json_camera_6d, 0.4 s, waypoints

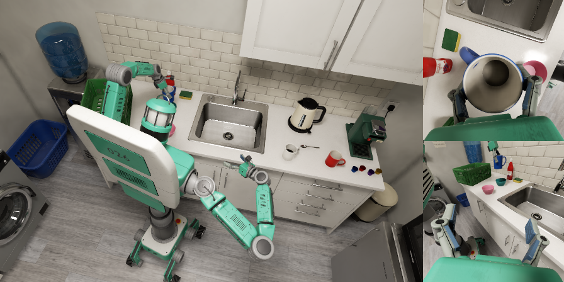R 116 101 1504, -66 -44 61, 74 -26 62, 116. L -287 -322 1824, 32 50 81, 31 75 -59, 82. Base. Camera 1467, 5 -63 -78
{"right": {"position": [0.116, 0.101, 1.504], "rotation": [0.114, -0.860, -0.498, 0.739, -0.261, 0.621], "gripper": 0.116}, "left": {"position": [-0.287, -0.322, 1.824], "rotation": [0.895, -0.439, -0.077, 0.315, 0.745, -0.588], "gripper": 0.082}, "base": [0.000, 0.000, 0.000]}

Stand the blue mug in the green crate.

{"right": {"position": [0.117, 0.101, 1.504], "rotation": [0.115, -0.859, -0.498, 0.740, -0.261, 0.620], "gripper": 0.116}, "left": {"position": [-0.287, -0.322, 1.823], "rotation": [0.896, -0.437, -0.076, 0.314, 0.746, -0.587], "gripper": 0.072}, "base": [0.006, 0.044, 0.188]}
